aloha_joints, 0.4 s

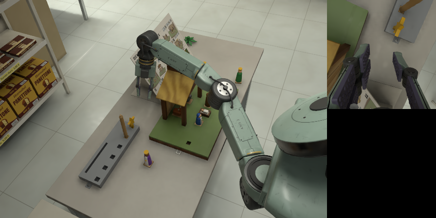R joints 53 107 -83 46 -66 105 66, 808 -252 205, 4 26 -96, 91 38 15, 36. Torso joints 603. Base. Camera 246 522 1142, 35 -57 -74, -89 -45 -7
[0.930, 1.876, -1.454, 0.805, -1.145, 1.832, 1.151, 0.30, 0.603, 0.000, 0.000, 0.000]

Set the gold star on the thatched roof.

[0.931, 1.877, -1.454, 0.808, -1.145, 1.831, 1.153, 0.30, 0.603, -0.001, 0.014, 0.000]
